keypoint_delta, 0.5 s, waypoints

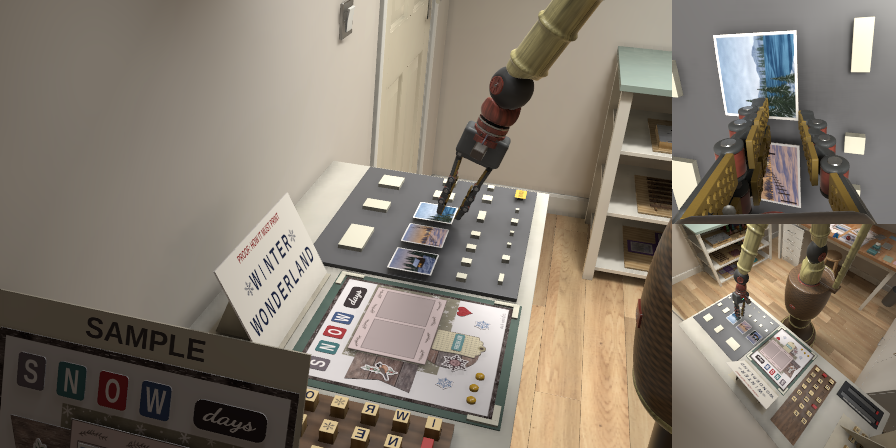R 267 673 1421, -29 95 9, 91 30 -29, 26. Base. Camera 729, 2 45 89, 100 -4 0

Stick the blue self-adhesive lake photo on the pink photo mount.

R500505499 B500500500
